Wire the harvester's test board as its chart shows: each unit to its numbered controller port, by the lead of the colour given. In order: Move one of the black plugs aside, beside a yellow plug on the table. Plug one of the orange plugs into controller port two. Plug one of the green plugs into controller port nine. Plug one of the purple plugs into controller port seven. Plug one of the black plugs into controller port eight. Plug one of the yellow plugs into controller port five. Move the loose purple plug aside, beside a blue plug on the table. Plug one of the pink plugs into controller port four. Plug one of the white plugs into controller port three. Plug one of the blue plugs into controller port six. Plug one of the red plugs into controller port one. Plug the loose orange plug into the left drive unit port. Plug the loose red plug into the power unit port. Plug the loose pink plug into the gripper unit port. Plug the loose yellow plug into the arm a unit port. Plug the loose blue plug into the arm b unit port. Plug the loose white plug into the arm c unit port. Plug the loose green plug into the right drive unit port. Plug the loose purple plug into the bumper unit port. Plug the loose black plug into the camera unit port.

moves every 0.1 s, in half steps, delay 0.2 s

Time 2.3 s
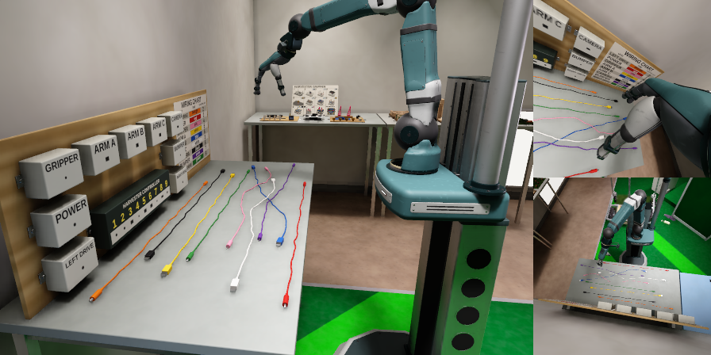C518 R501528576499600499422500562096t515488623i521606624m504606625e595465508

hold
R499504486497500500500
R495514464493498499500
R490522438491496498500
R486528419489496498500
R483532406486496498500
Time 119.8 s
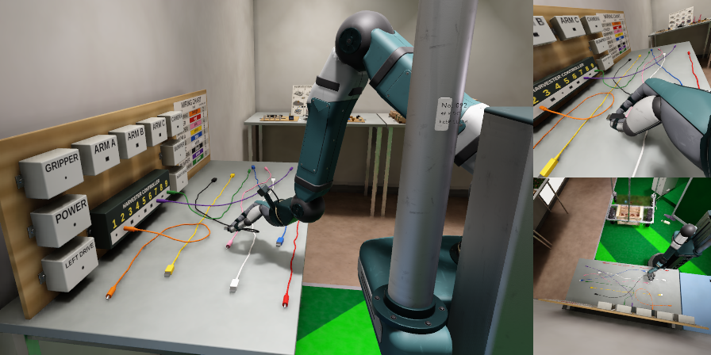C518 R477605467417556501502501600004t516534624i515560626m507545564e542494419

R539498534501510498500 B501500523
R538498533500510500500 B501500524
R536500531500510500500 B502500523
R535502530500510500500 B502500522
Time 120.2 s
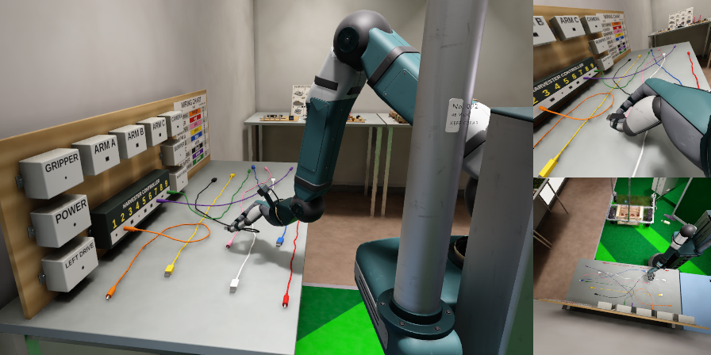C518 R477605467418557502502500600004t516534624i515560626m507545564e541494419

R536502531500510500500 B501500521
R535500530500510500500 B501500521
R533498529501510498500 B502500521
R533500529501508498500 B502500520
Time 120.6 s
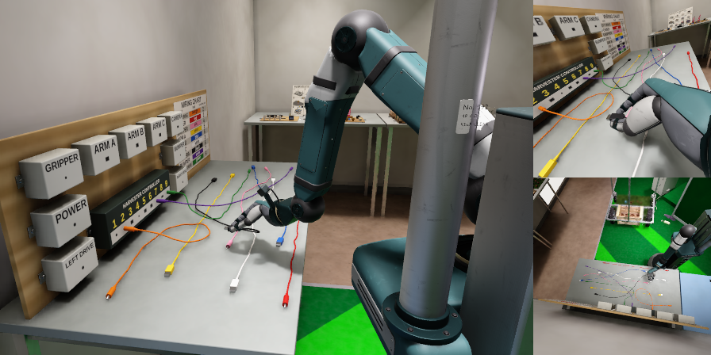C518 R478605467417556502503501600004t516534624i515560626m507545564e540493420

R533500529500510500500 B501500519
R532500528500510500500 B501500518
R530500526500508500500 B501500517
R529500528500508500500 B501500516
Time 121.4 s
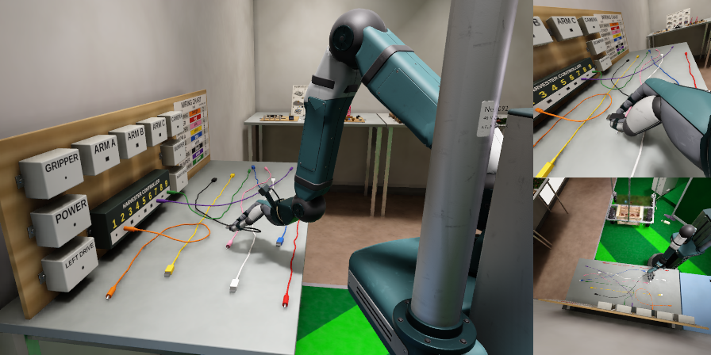C518 R478605468418556503504501600004t516534624i515560626m507545564e539493421

R523498520500508500500 B501500512
R521500518500506500500 B501500511
R520500517502506501500 B501500510
R518500516502506501500 B500500509
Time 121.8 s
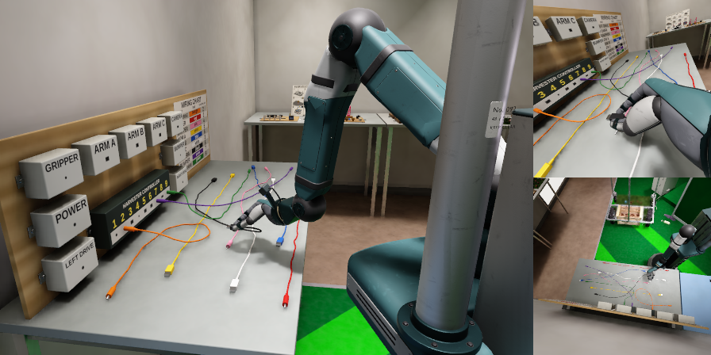C518 R479605469418557503504500600004t516534624i515560626m507545564e539492422

R515500513500504500500 B500500508
R514500512500504500500 B500500507
R512500513500504500500 B501500506
R512500510 B501500505
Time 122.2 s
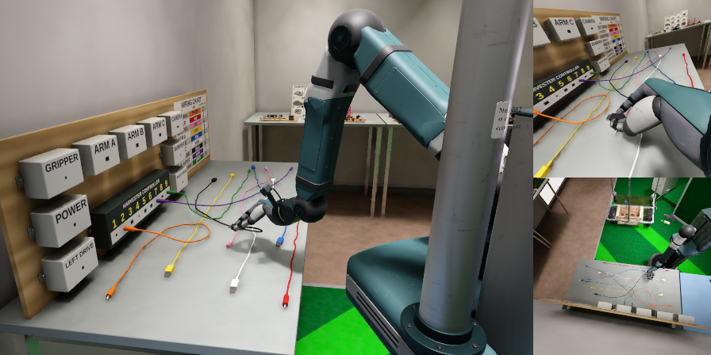C518 R479605469417556504505500600004t516534624i515560626m507545564e539493422

R511500509500502500500 B500500504
R509500508500502500500t500506499i501491497m500500501 B500500503
R508500507500502500500
R506500505
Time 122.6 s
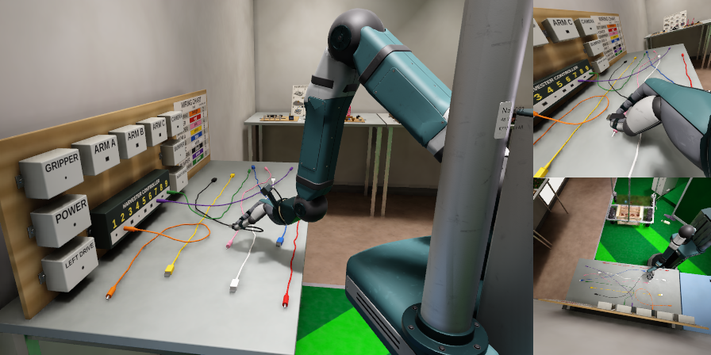C518 R480605470418556505506500600004t516534624i515560626m507545564e539493423

R505500504
R505498504500502500500t501508498i501493498
hold
hold
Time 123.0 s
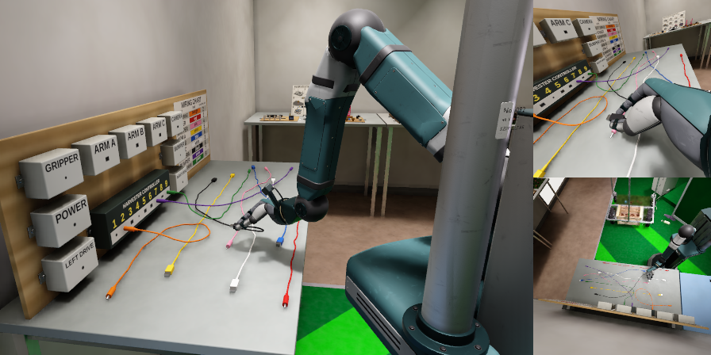C518 R481605471418556506507500600004t515532625i516559626m507545564e540493423

hold
hold
hold
hold
B501500503
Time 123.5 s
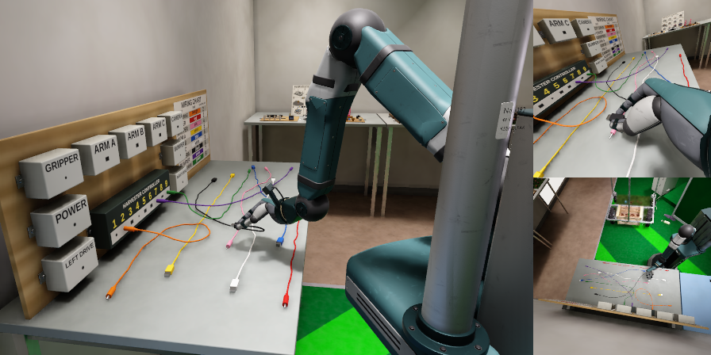C518 R481605471418556506507500600004t516533625i516559626m507545564e540493423

B503500514
B507500532
R498500499500500500500 B511500544
B512500546
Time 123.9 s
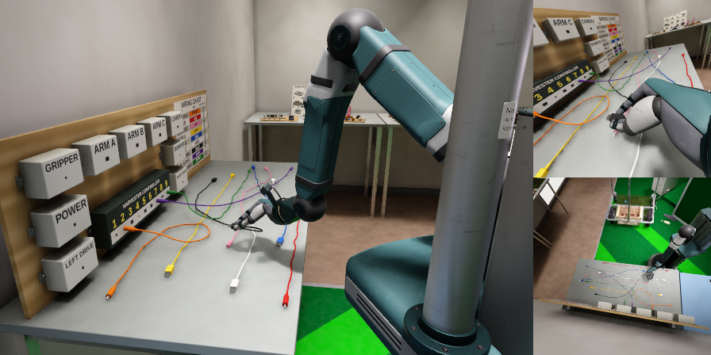C518 R478605469417556504505500600004t516533625i516559626m507545564e539493423

B509500535
B504500517
R503498500
hold
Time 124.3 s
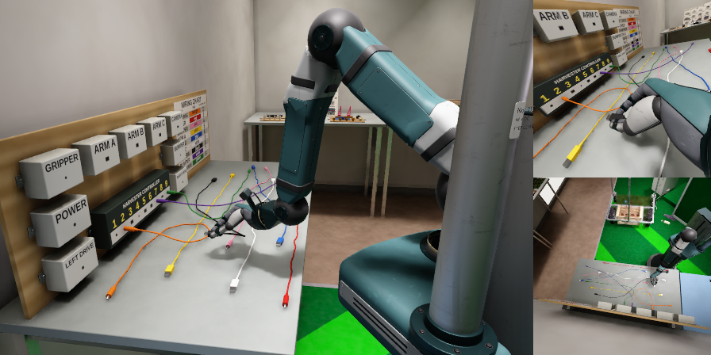C518 R465605459418556494493500600004t516533625i516559626m507545564e530493420

hold
hold
R500500500
hold
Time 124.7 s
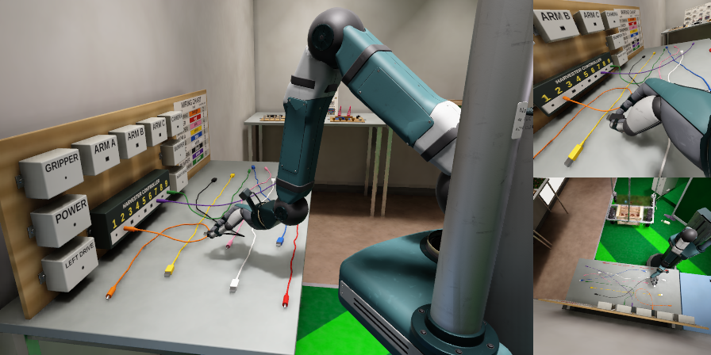C518 R465605460418556494493500600004t516533625i516559626m507545564e530492420

hold
R492496522500502500500
R483494547500506503500t502509497i501493498
R478492568499510504500
R473490583499510504500
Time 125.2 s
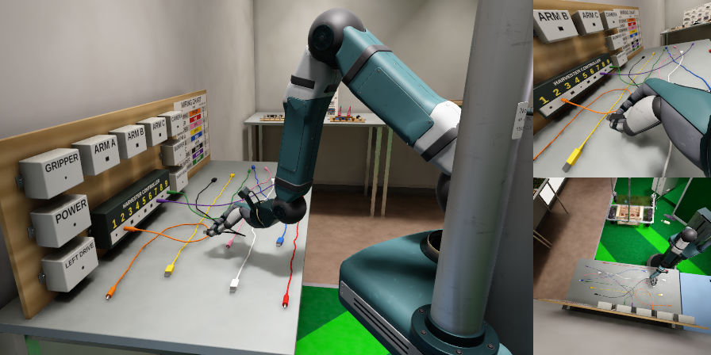C518 R464604463417556495494500600004t516533625i516559626m507545564e530493421

R471488591502510504500i501492498
R470488596502510504500t501509498i502490497m500500499
R470488599500510506500t500511497i502488496
R470488599500510506500t500512496i502487495
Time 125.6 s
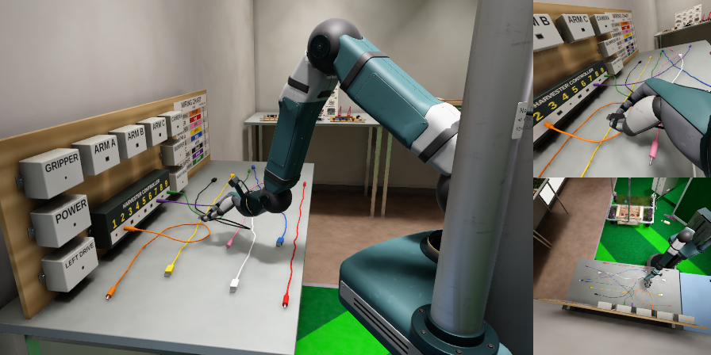C518 R457602481415553501502500600004t517534624i515560626m507545564e530496426

R472488600500510506500t500514496i502486495
R472488597500510506500t501515495i503485495m500500499
R472488597500508506500
R470490596502508504500
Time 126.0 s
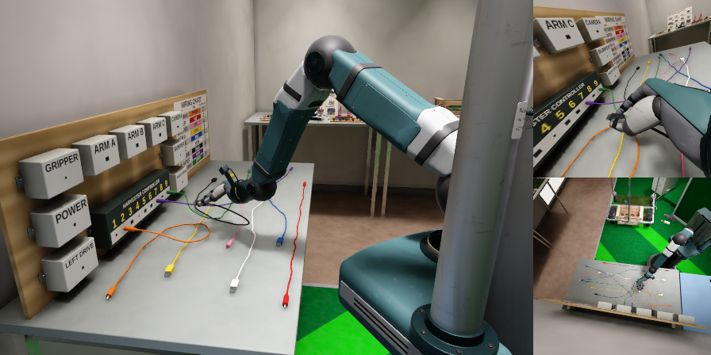C518 R449599504413549508509500600003t517534624i516559626m507545563e529505434

R458502588502506504500
R442516576
R430530559502498501500
R428536541502496501500
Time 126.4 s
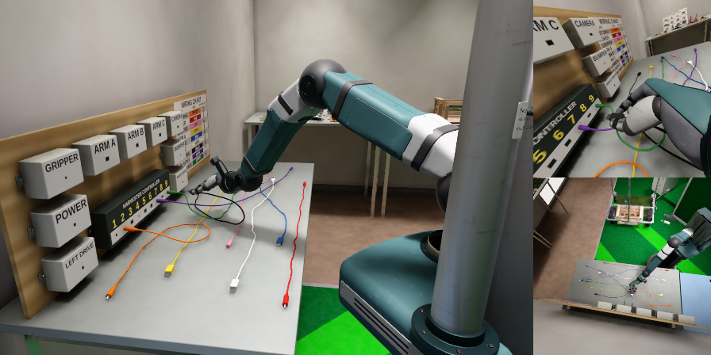C518 R441599520412547511513500599003t517534624i517559626m507545563e528513438

R437532524502496501500
R450526515500496500500
R474514506
R493506502
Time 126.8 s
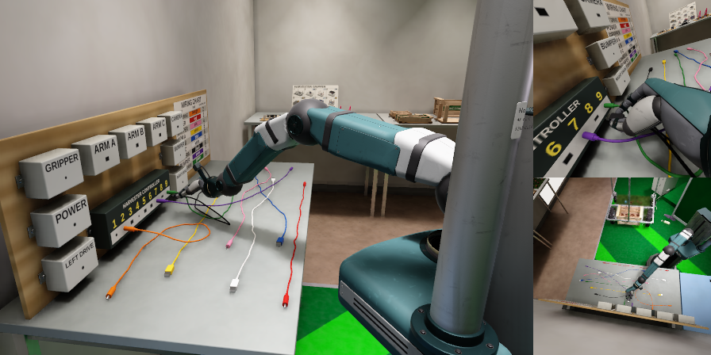C518 R426605528412547509510500599003t517534624i517559626m507545563e522533442

Rt501513496i501487495
R500500500t501508498i500491497
Rt501507498i500493497
R497500500m500500501
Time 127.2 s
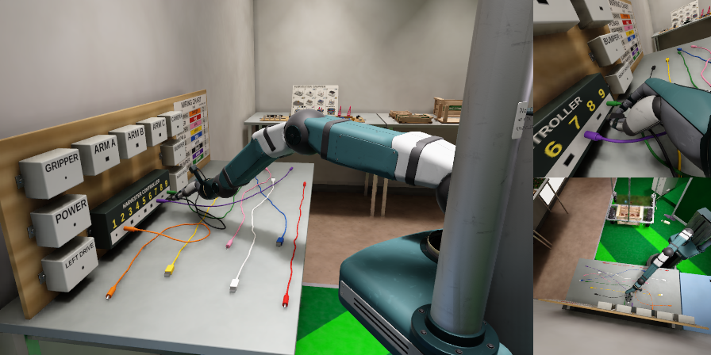C518 R424607529412547508510500600003t517534624i516560626m507545563e521538442

R483500501500498500500t500507498i501493498
R470500501
R472500502500498500500t498507498i501491498
R482498503
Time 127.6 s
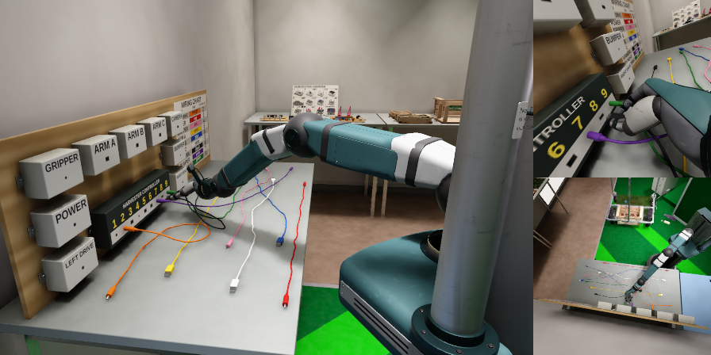C518 R421607529412547508509500600004t517534624i515560626m507545563e520540442

R492500503
R495502503t500507498m500500501
R495504503t501508498i502490497
Rt501510497i502488496m499500500
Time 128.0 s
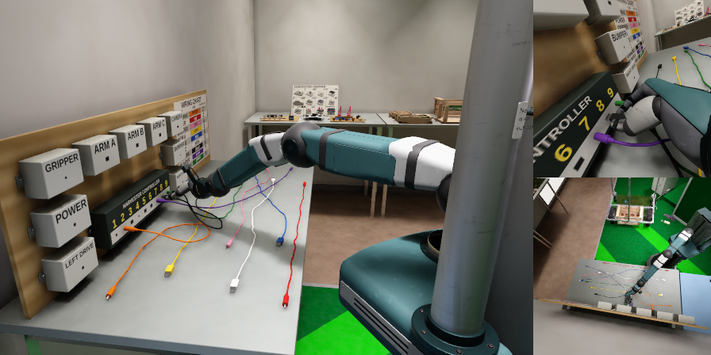C518 R418607529412547507508500600004t515533624i515560626m507545563e519545441

R494500500t502512497i502487496
R493498499t502513496i502486495
Rt502515496i502485495m500501499
Rt503515495i503484494
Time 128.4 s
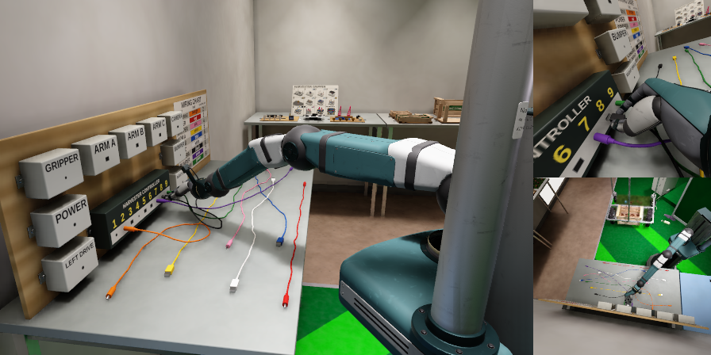C518 R418607530412547507508500600003t514533624i516559626m506545564e519546441

hold
hold
R495500496502500501500
R494500495
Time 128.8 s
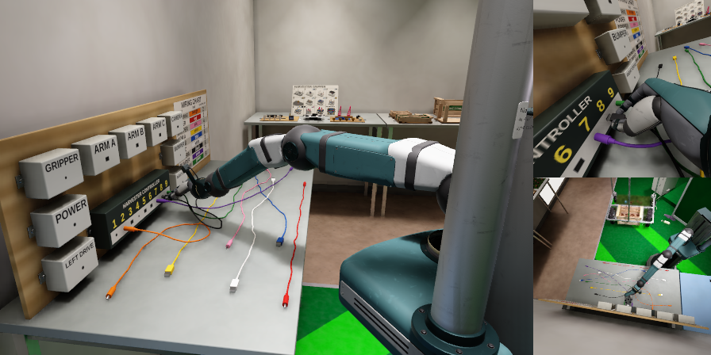C518 R418607530412547507508501600004t514533624i516559626m506545563e519546441

R494498495
R494496498
R496496502
R496498505
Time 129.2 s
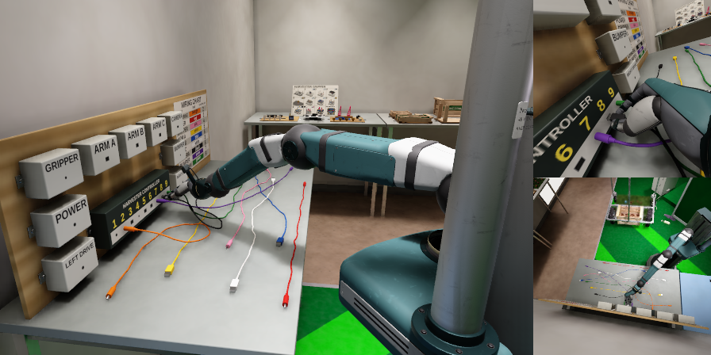C518 R418607529412546507508500600004t515534624i516559626m506546563e519546441

R496500505
R495502503
R496506502
R496506499
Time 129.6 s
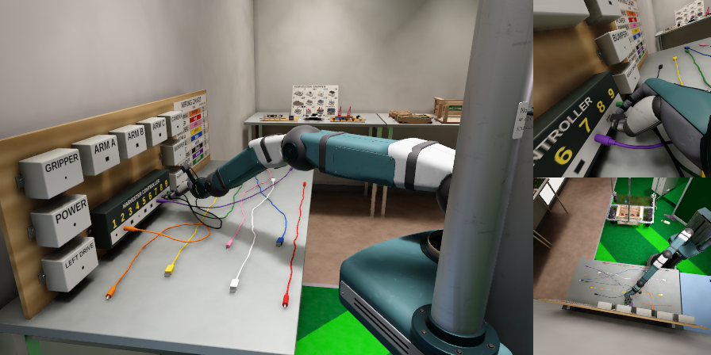C518 R418606530412546507508500600004t514533624i516558626m506546563e519547442

R495506496
R495504493
R495500493
R494498495
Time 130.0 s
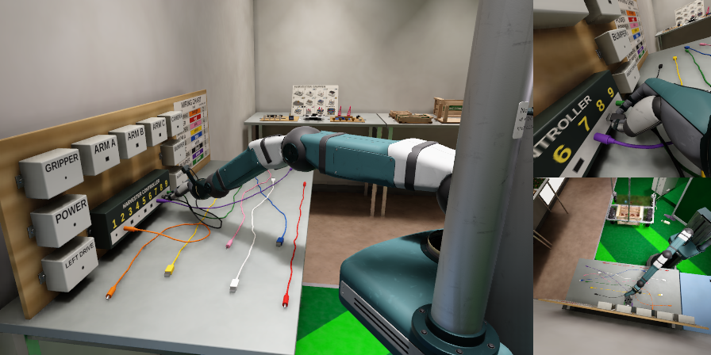C518 R418607530412546507508500600004t514533624i516559626m506546563e519547441

R494498498
R494498500
hold
hold
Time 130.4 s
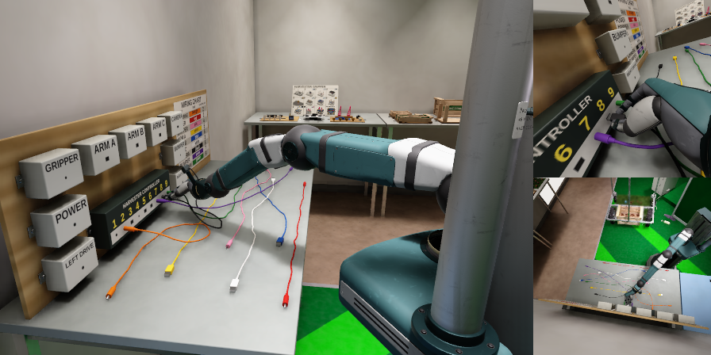C518 R418607530412546507508500600004t514533624i516559626m506546563e519546441

R494496498499496492500t502516495
R494492498499494483500t503516495i503483494
R493490496500494482500
R493492496500494484500
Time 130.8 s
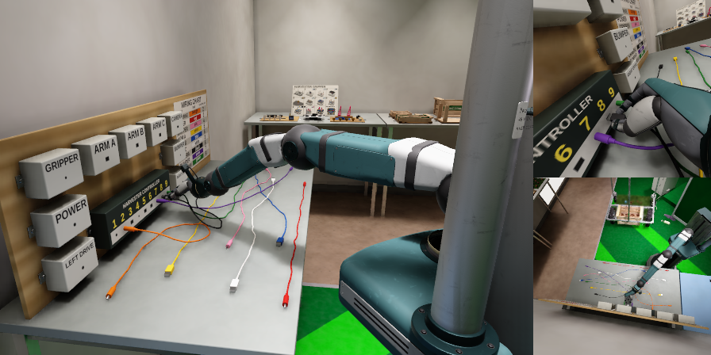C518 R418607530414550506507500600003t514534624i516559626m506546563e519546441

R490494496499496492500
R488496495500498497500
R485498495
R485498495
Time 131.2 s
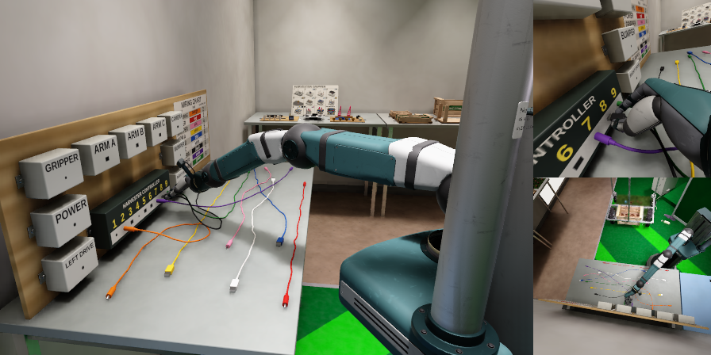C518 R417606530418558503504500600003t515534624i518559626m506546563e519545441

R485500495
R485500495
hold
hold
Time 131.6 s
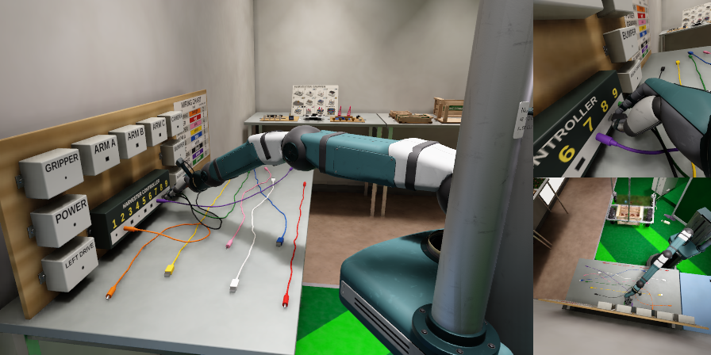C518 R417605530418558503504500600003t513535624i518559626m506546563e519547441

hold
R491502495
R495502493t505515496i501482493
R494504495
R491504495
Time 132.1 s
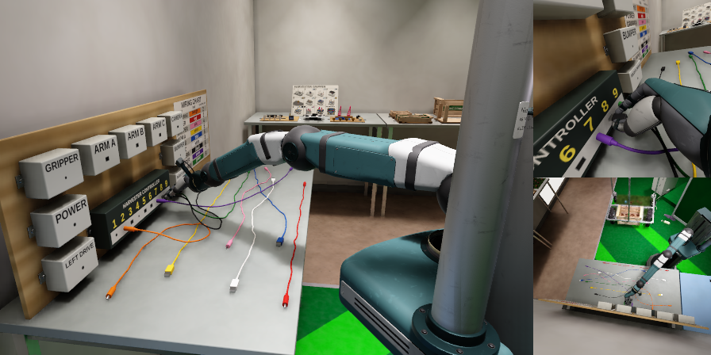C518 R417605529418558503504500600003t513535624i518560626m506546563e519547441

R488502495
R487502494500498500500
R487502491
R487502491
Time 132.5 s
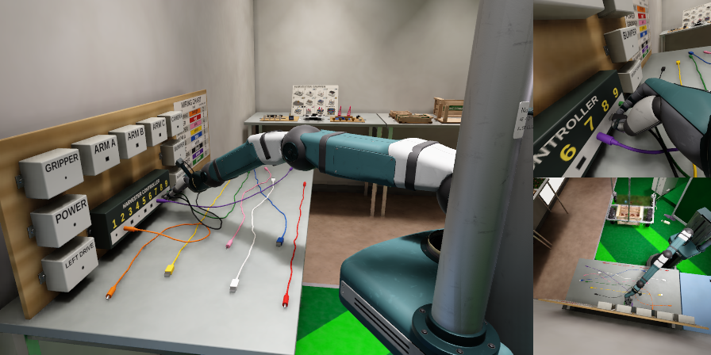C518 R416605529418558503503500600003t513535624i515560626m506545563e519547441

R487500494
R488500495
R489502498
R490506499
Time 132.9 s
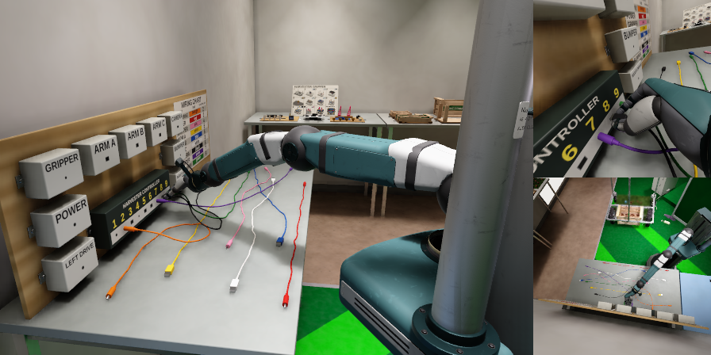C518 R416605529418558503503500600003t513535624i515560626m506545563e519547441

R490508496
hold
R490502494
R488502492
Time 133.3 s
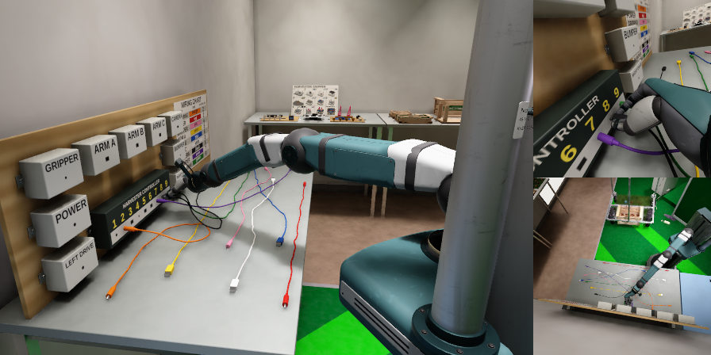C518 R416606529418558503503500600003t514534624i516559626m506545563e519548441

R487500494
hold
R487502494
hold
hold
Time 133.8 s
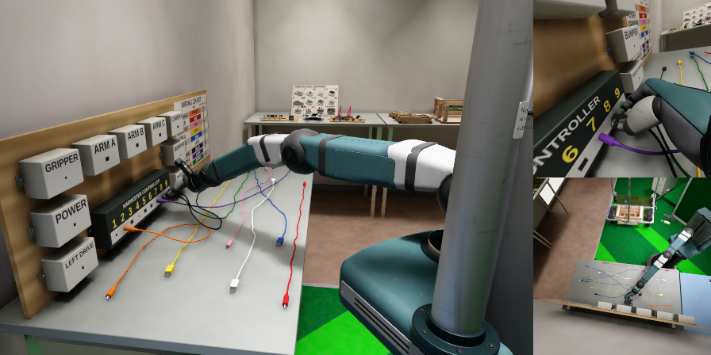C518 R416605529418557503503500600003t514534624i516559626m506545563e519548441

hold
R495502496
R500500500500500500500t502511497i502486496
Rt501504499i501495499
Rt500499500i500501500
